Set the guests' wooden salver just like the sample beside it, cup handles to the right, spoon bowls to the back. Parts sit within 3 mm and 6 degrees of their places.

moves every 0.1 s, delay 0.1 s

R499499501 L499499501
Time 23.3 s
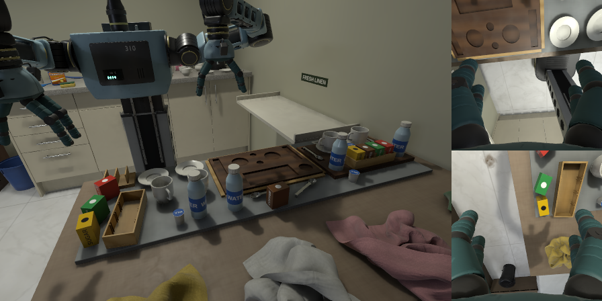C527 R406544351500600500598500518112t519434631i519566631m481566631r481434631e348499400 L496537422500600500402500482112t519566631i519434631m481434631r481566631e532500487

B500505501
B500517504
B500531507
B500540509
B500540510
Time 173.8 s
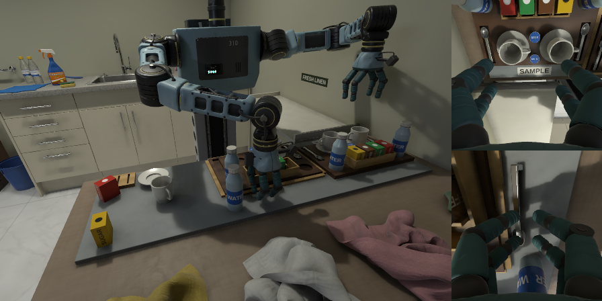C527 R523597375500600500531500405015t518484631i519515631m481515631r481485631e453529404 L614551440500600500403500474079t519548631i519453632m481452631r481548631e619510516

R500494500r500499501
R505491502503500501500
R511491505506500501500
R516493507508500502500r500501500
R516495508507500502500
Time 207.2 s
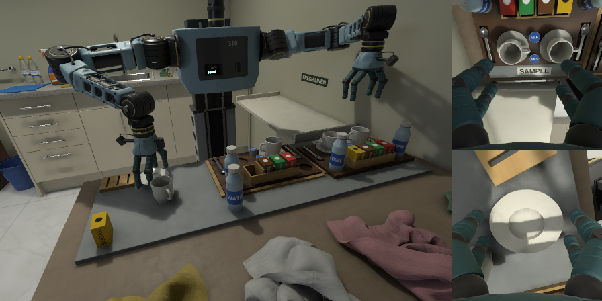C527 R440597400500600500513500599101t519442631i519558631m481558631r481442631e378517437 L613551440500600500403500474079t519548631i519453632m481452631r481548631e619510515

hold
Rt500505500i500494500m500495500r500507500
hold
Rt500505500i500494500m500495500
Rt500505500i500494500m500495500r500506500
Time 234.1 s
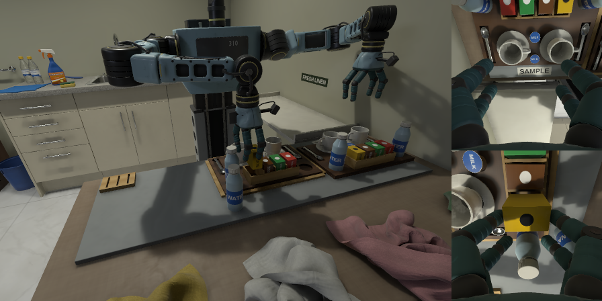C527 R514576393501600500530499405047t519469631i519531631m481527631r481473631e437516400 L614551440500600500403500474079t519548631i519453632m481452631r481548631e619510516

Rt500504499i500494499m500498500r500502500
hold
Ri500494499
R498500500i500495500
Rt500503500m500501500r500499500
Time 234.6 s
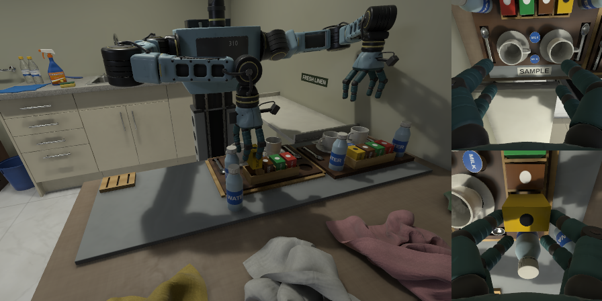C527 R514576393501600500530499405046t519469631i519531631m481526631r481474631e437516400 L614551440500600500403500474079t519548631i519453632m481452631r481548631e619510516

R497503500501500500500t500502500i500496500m500502500r500498500
R498506501
R498510501i500497499m500502500r500498500
R499512501i500496499m500501500r500499500
R499513501t500504500i500494499m500498500r500501500
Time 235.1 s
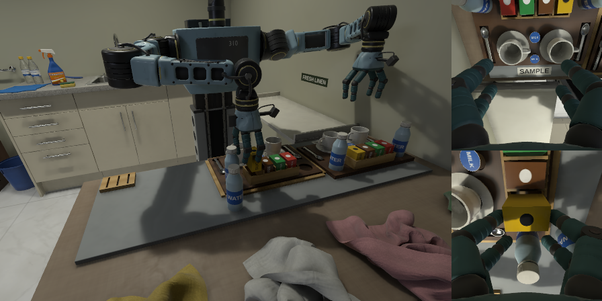C527 R514579393501600501530500405047t519469631i519531631m481528631r481472631e437518400 L614551440500600500403500474079t519548631i519453632m481452631r481548631e619510516

R499512501i500493499m500497500r500503500
R499509500t500505499i500492498m500496499r500504499
R498505500t500504499i500493499m500498500r500502500
Rt500503499i500495499m500501500r500499500
hold
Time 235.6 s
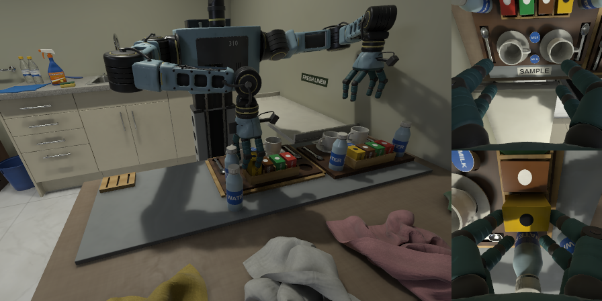C527 R514583393501600501530500405046t519469631i519531631m481525630r481475630e437519400 L614551440500600500403500474079t519548631i519453632m481452631r481548631e619510516

R499500501t500502500i500496500m500503501
Ri500497500m500502500r500498500
R499502501i500496500
R499506501
R499510501t500503500i500494499m500499500r500501500
R499512501t500504500m500498500r500502500
R499511501t500504499i500493499
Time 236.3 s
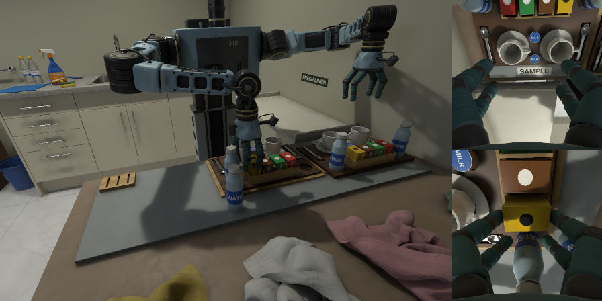C527 R514585393501600501530500405047t519469631i519531631m481527631r481473630e437521401 L614551440500600500403500474079t519548631i519453632m481452631r481548631e619510516

R499509500i500494499
R499506501t500502500i500497500
Rt500500501i500501500m500501500r500499500
Rt500497500i500502500m500503500r500497500
Rt500496500i500504500m500506500r500494500
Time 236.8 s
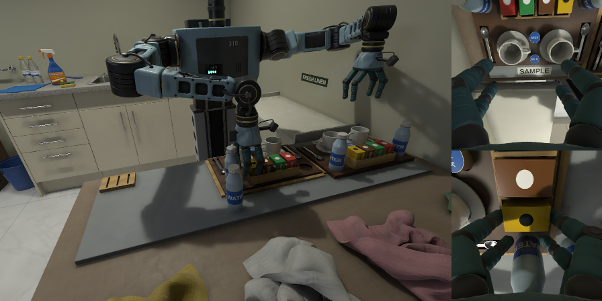C527 R514589393501600501530500405048t519468632i519532631m481526631r481474630e438522401 L614551440500600500403500474079t519548631i519453632m481452631r481548631e619510516

Rt500492499i500508499m500511500r500489500
Rt500495500i500506500
Rt500498500i500503500
Rm500504500r500496500
R499495500
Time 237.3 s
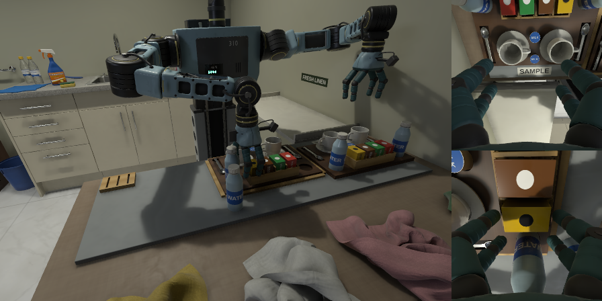C527 R514589393501600501530500405061t519462631i519538631m481536631r481464630e438522401 L614551440500600500403500474079t519548631i519453632m481452631r481548631e619510516

R499488500
R498475500
R498460501
R498448499t500505500i500495500m500495501r500505501e500474498
R497441496
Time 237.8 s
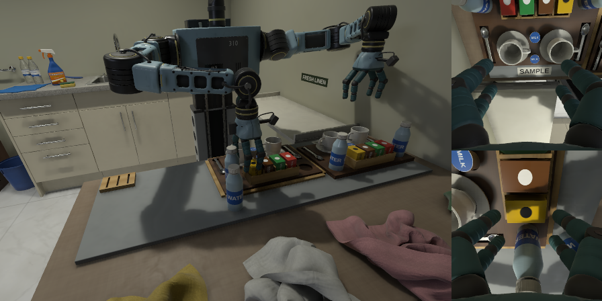C527 R514579393501600500530500405060t519462631i519538631m481538631r481462631e437517400 L614551440500600500403500474079t519548631i519453632m481452631r481548631e619510516

R493448487500500501500t500505500i500495500m500495500r500505500
R488462476t500505500i500495500m500495500r500505500
R482478463500499501500t500504499i500495499m500495499r500505499
R477490452t500502500i500497500m500498500r500502500
R476498449t500504499i500495499m500495499r500505499
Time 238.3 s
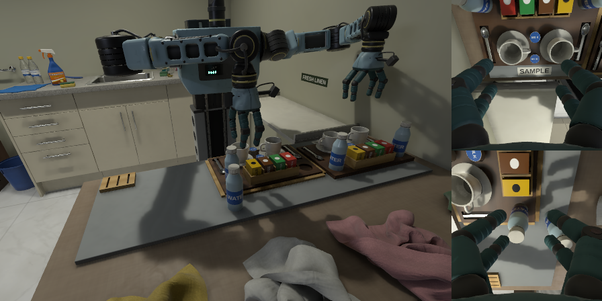C527 R510562383501600501530500405045t519470631i519531631m481530631r481470631e435510400 L614551440500600500403500474079t519548631i519453632m481452631r481548631e619510516

R478503453t499500500i500500501m500500501r500500501
R483507466499500501500i500501500m500501500
R490512480t500498500m500502500r500498500
R495513492m500501500r500499500
hold
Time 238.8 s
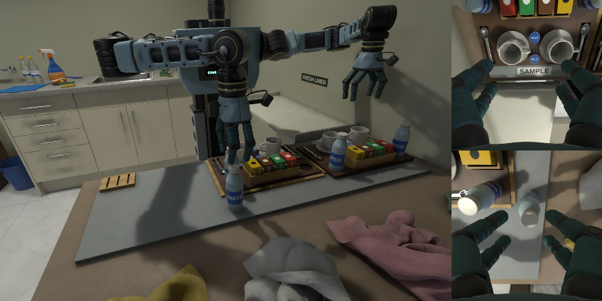C527 R504564367500600501531501405044t518470631i519530631m481530631r481470631e435512400 L614551440500600500403500474079t519548631i519453632m481452631r481548631e619510516

hold
hold
hold
R498508501
R498518501499499500500
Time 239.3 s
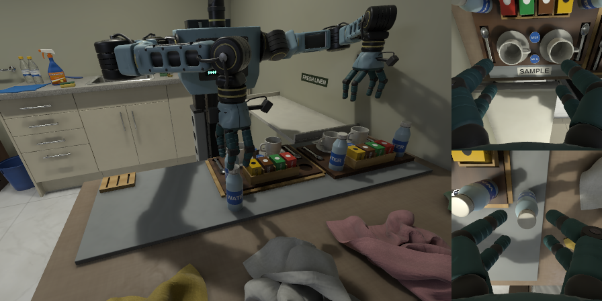C527 R503566367500600500530500405045t519470631i519530631m481530631r481470631e434513400 L614551440500600500403500474079t519548631i519453632m481452631r481548631e619510516

R498527501e500508500
R499530501
R499530501
R499529501
R498524501
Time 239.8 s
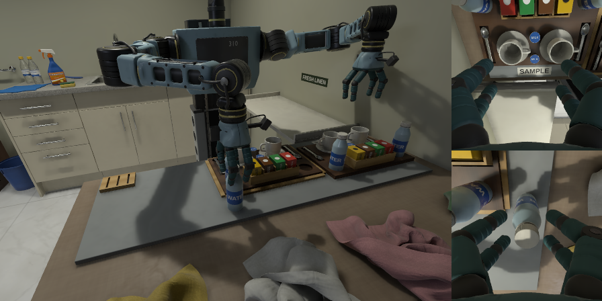C527 R503579367499600500531500405045t519470631i519530631m481530631r481470631e435517400 L614551440500600500403500474079t519548631i519453632m481452631r481548631e619510516

R498517501
R499509501500500499500
hold
hold
Rt500505500i500494500m500494500r500506500
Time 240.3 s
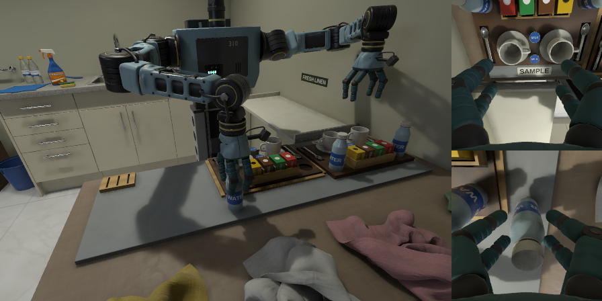C527 R503583367500600500531500405045t519470631i519530631m481530631r481470631e435519400 L614551440500600500403500474079t519548631i519453632m481452631r481548631e619510516

Rt500512500i500488500m500488500r500512500
Rt500501500i500498500m500498500r500502500
Rt500504499i500493498m500492498r500508498
Rt500501500i500499500m500499500r500501500
Rt500506500i500493499m500493499r500507499
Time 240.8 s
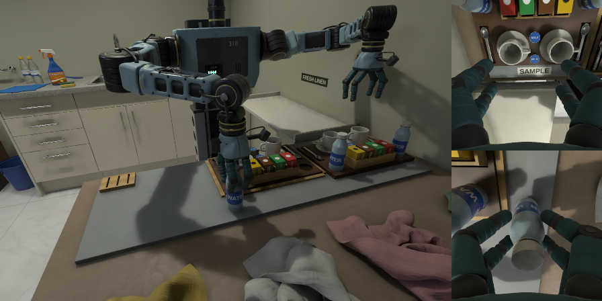C527 R503583367500600500531500405029t519477630i519522630m481522630r481479630e435519400 L614551440500600500403500474079t519548631i519453632m481452631r481548631e619510516

Rt500507499i500490498m500490498r500510498
Rt500507498i500490497m500489497r500511497
Rt500505498
R499497501
R499494501
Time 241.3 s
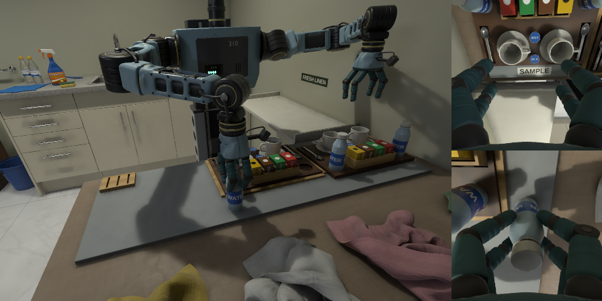C527 R503583367500600500531500405022t519481630i519519630m481519630r481481631e435519400 L614551440500600500403500474079t519548631i519453632m481452631r481548631e619510516

R499489501t500502499i500496499m500495498r500505498
R498486501
R498484501t500502500
R499485500r500506498
R499489500t500503499i500494498m500494498r500508498
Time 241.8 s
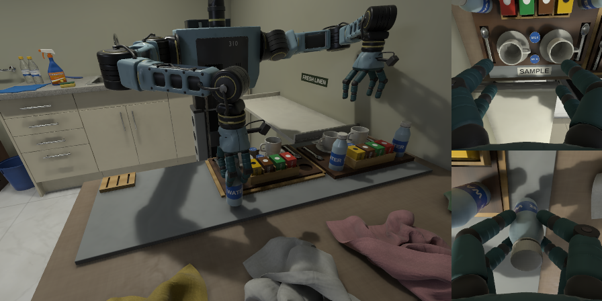C527 R503578367500600500531500405023t519480630i519519630m481519630r481481630e434517400 L614551440500600500403500474079t519548631i519453632m481452631r481548631e619510516

Rt500504499i500493498m500493498
R499498501t500505499i500492498m500492498r500509497
hold
hold
R499489501500499500500m500492497
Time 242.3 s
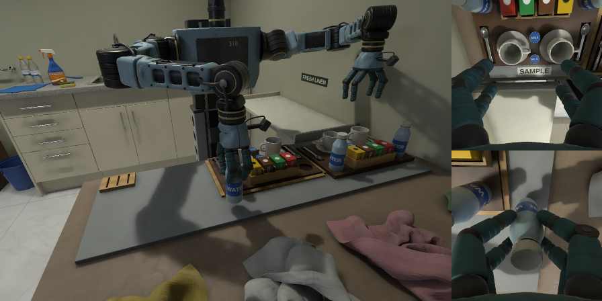C527 R503577367500600500531500405022t519481630i519519630m481519630r481481630e434517400 L614551440500600500403500474079t519548631i519453632m481452631r481548631e619510516

R500477502500496500500
R505464505500491500500
R512459509500485500500e510481499 Le500498498
R523467517500480500500e518482499
R535479524500476500500
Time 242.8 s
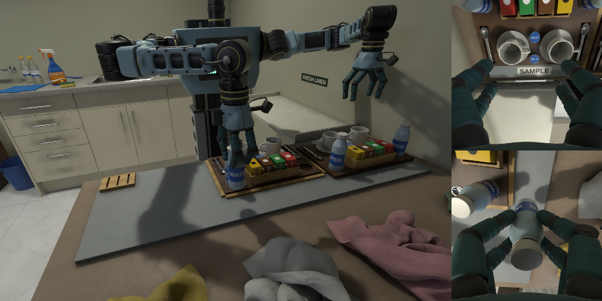C527 R507564369500600500546499411022t519481630i519519630m481518630r481481630e437511400 L613551440500600500403500474079t519548631i519453632m481452631r481548631e619510516

R548491532500470500500
R557496537500463500500
R562498541500458500500
R563499542500455500500
R563499543500454500500e558499515
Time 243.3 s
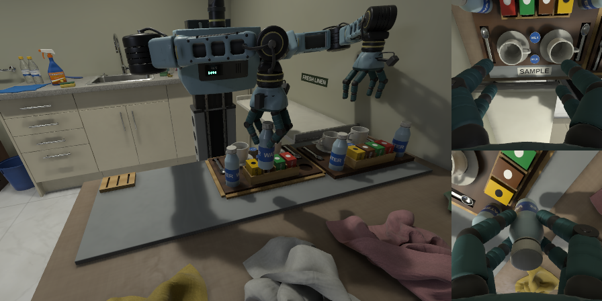C527 R531562386500600500585500448022t519481630i519519630m481518630r481481630e456510402 L614551440500600500403500474079t519548631i519453632m481452631r481548631e619510516

R563499542500455499500e559499520
R561499541500458499500e559497526
R556501538500462499500
R547508532500469499500
R536517525499475499500
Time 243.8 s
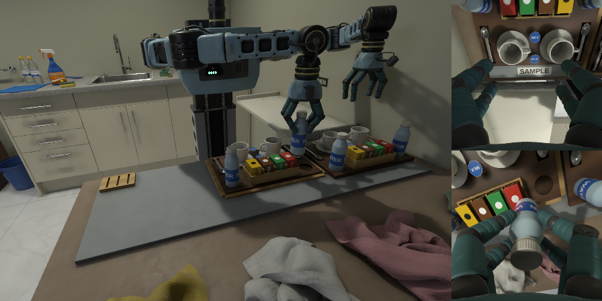C527 R556563404499600500600501507022t519481630i519519630m481518630r481481630e480510414 L614551440500600500403500474079t519548631i519453632m481452631r481548631e619510515

R523530516499481499500
R512537509499485499500
R504535503500491499500
R500527501
R498515501
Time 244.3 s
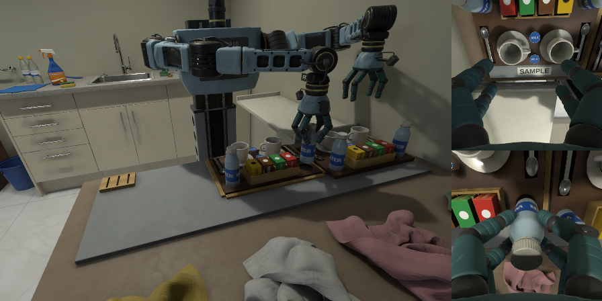C527 R563576408500600500596500527022t519481630i519519630m481518630r481481630e487517420 L614551440500600500403500474079t519548631i519453632m481452631r481548631e619510515

R498506501
hold
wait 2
R498499500
R497501499501499500500
R497503499
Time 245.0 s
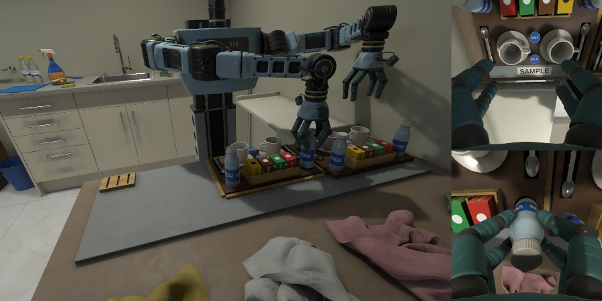C527 R563578408500600500596500528022t519481630i519519630m481518630r481481630e486518420 L614551440500600500403500474079t519548631i519453632m481452631r481548631e619510515

R497506500
R498507501
R498508501
hold
hold
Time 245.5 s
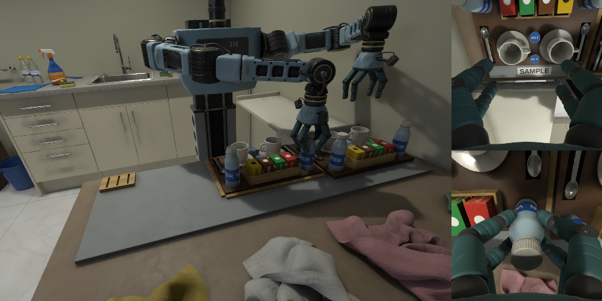C527 R562582407500600501596500528022t519481630i519519630m481518630r481481630e486520420 L614551440500600500403500474079t519548631i519453632m481452631r481548631e619510515

R499500501
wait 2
Rt499503499i501494498m501495499r501506498
Rt500501499i500498499m500498499r500502499
Rt500499500i500501500m500501500r500499500
Rt500497500i500503500m500503500r500497500
Rt500495500i500505500m500505500r500495500
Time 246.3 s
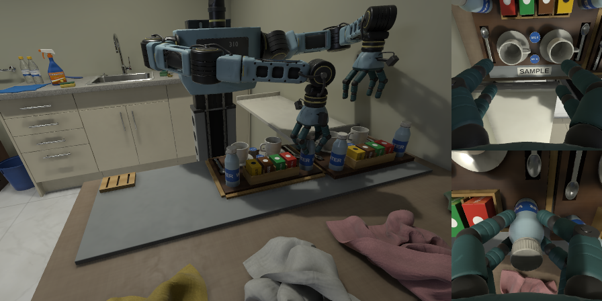C527 R562582407500600501596500528024t519480630i519520630m481520630r481480630e487520420 L614551440500600500403500474079t519548631i519453632m481452631r481548631e619510515

Rt500492500i500509500m500509500r500492500
hold
Rt500496501i500505501m500505501r500496501
R498498501
R498491501
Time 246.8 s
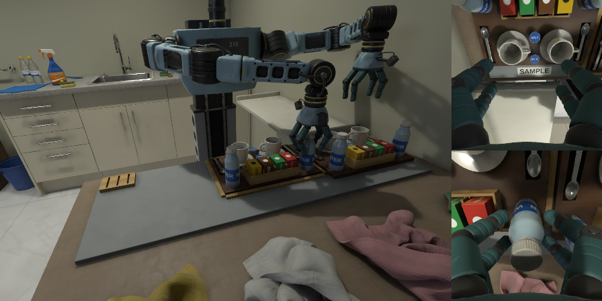C527 R562582408500600501596500528041t519471631i519529631m481528631r481472631e487520420 L614551440500600500403500474079t519548631i519453632m481452631r481548631e619510515

R498481501
R498466501e501481499
R497453501e499475497
R490445500e491472493
R479446499t500495500i500505500m500505500r500494500e481473486
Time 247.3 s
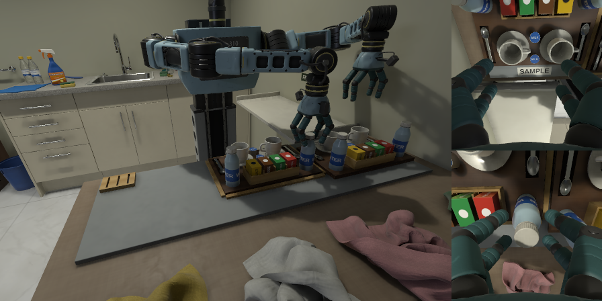C527 R562569407500600501596499528042t519471631i519529631m481529631r481472631e485512418 L614551440500600500403500474079t519548631i519453632m481452631r481548631e619509516

R459452497t500483500i500517500m500517500r500482500e462477474
R442460496t500482500i500518500m500519500r500481500
R428469494
R422477494
R419483494
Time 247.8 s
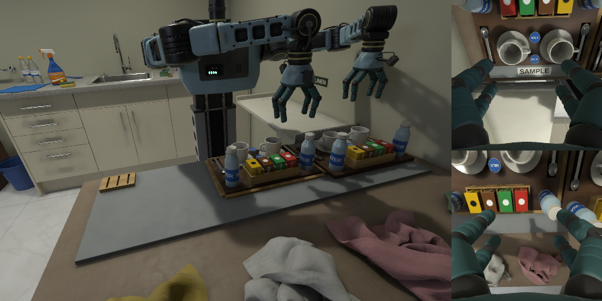C527 R542551405501600500596499528077t519453632i519546631m481546632r481454632e461505405 L613551440500600500403500474079t519548631i519453632m481452631r481548631e619510515

R419487494e425498488
R419491494
R418494493
R418496493
R417497493
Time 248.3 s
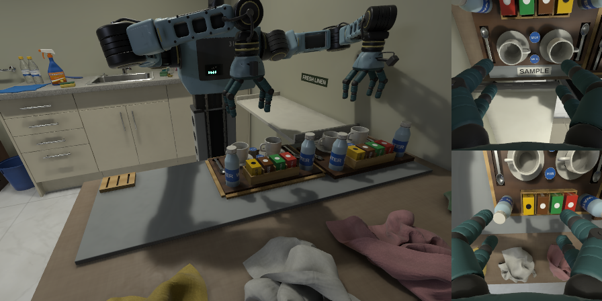C527 R508546400502600500596498528079t519452631i519547631m481548631r481452631e428506401 L614551440500600500403500474079t519548631i519453632m481452631r481548631e619510516

R418498494e429505524
R418500494500500502500e431505531
R420501494e436504537
R422503494
R431506495
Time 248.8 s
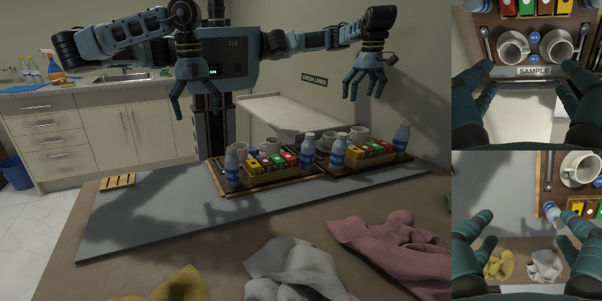C527 R473546395501600500596499528079t519452631i519547631m481548631r481452631e397509414 L613551440500600500403500474079t519548631i519453632m481452631r481548631e619510516

R442509496
R459512497
R473513498
R486510500
hold
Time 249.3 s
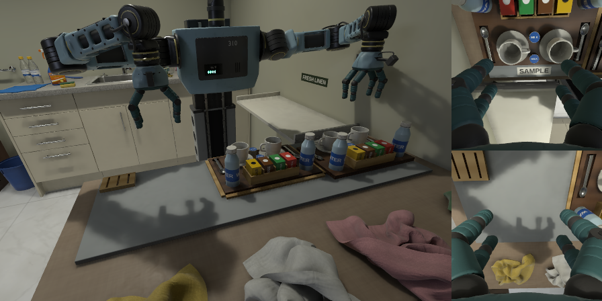C527 R453550392500600500596500528079t519452631i519547631m481548631r481452631e385511425 L613551440500600500403500474079t519548631i519453632m481452631r481548631e619510516

hold
hold
hold
hold
hold
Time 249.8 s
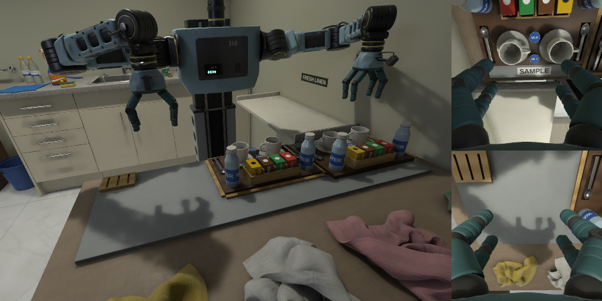C527 R453551392500600500596500528079t519452631i519547631m481548631r481452631e385511425 L613551440500600500403500474079t519548631i519453632m481452631r481548631e619510516

hold
hold
hold
hold
hold
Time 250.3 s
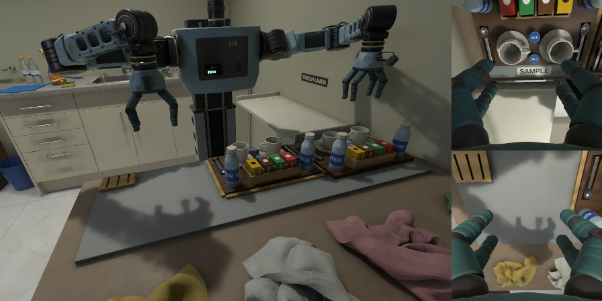C527 R453551392500600500596500528079t519452631i519547631m481548631r481452631e385511425 L613551440500600500403500474079t519548631i519453632m481452631r481548631e619510516

done
